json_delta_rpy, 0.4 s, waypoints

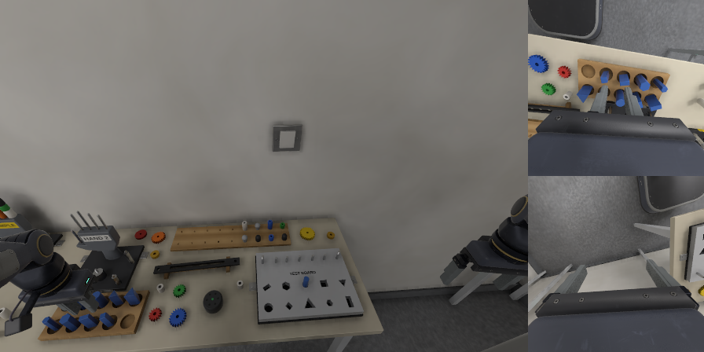R 268 -526 153, 0 0 -100, 19 98 0, 110. L 319 399 98, 0 -1 -100, -4 100 -1, 30. Base. Camera 58 -8 659, 79 -7 -60, -9 -100 0

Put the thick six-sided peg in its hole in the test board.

{"right": {"position": {"x": 0.1, "y": 0.1, "z": 0.1}}, "left": {"position": {"x": -3.5, "y": 62.4, "z": -13.2}, "rotation": {"roll": 0.5, "pitch": 0.0, "yaw": 0.5}}, "base": {"forward": -0.2, "left": 0.2, "turn_left": 0.0}}
